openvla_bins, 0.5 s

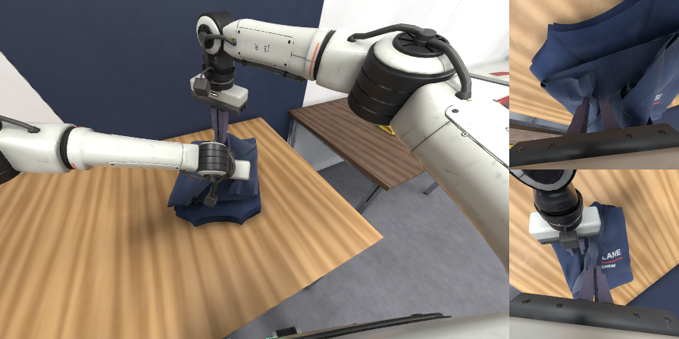R -104 -95 518, -14 61 78, -91 -39 14, 4. L -70 21 596, 6 16 99, -99 -9 7, 24. Base. Head -8 45. Camera 519, 0 -71 -71

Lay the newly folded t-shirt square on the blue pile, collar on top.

128 128 128 128 128 128 8 116 127 129 128 128 128 48 128 128 128 128 128
